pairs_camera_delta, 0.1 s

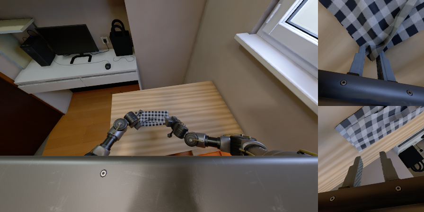R 70 92 841, -30 -29 91, -92 -14 -35, 34. L -184 153 873, -4 34 94, 70 68 -22, 23. Base. Head 0 58. Camera 844, 0 -53 -85

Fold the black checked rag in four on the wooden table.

R: position x=+1 y=-3 z=-10 rotation rx=-4.0 ry=+0.1 rz=+2.9 | L: position x=-1 y=+0 z=-2 rotation rx=+0.0 ry=+0.0 rz=+0.0 grip=+4 | base forward=+0 left=+0 turn_left=+0.0
